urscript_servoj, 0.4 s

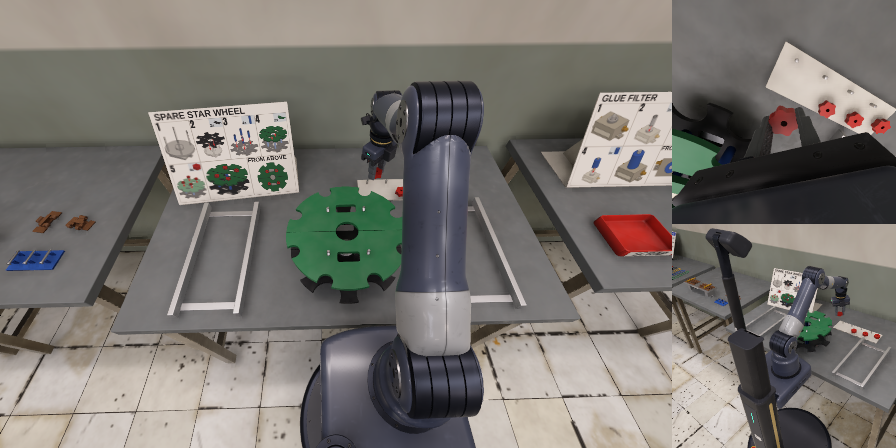R joints 1 53 59 0 67 -44, 634 -10 137, 0 0 -100, 68 -73 0, 34. Torso joints 539. Base. Head -3 54. Camera 15 150 734, 58 -3 -81, -5 -100 0
servoj([0.0176, 0.9269, 1.0355, -0.0034, 1.1760, -0.7653])
rq_move(177)
set_torso([0.539])
set_base([0.000, 0.000, 0.0000])
set_head([-0.0517, 0.9508])

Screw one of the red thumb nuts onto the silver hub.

servoj([-0.0130, 0.7469, 1.1994, -0.0039, 1.1977, -1.3461])
rq_move(255)
